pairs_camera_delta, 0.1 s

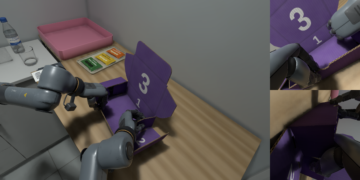R 20 134 590, 66 15 74, -50 -64 58, 0, tips 16 38 124, 24 54 124, 6 52 124, -13 51 119. L -140 68 609, -2 68 73, -82 41 -40, 0, tips 16 -36 124, 24 -50 124, 6 -52 125, -13 -52 121. Base. Camera 551, 8 -71 -70

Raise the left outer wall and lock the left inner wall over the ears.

R: position x=+7 y=-1 z=+5 rotation rx=+0.0 ry=-3.5 rz=-2.9 thumb thumb_x=+3 thumb_y=+15 thumb_z=-5 index index_x=-1 index_y=-8 index_z=-3 middle middle_x=+0 middle_y=-6 middle_z=-3 ring ring_x=+0 ring_y=-2 ring_z=-1 | L: position x=+6 y=+6 z=-6 rotation rx=-0.7 ry=-4.0 rz=-2.5 thumb thumb_x=+3 thumb_y=-20 thumb_z=-7 index index_x=-1 index_y=+9 index_z=-4 middle middle_x=+0 middle_y=+6 middle_z=-3 ring ring_x=+0 ring_y=+4 ring_z=-1
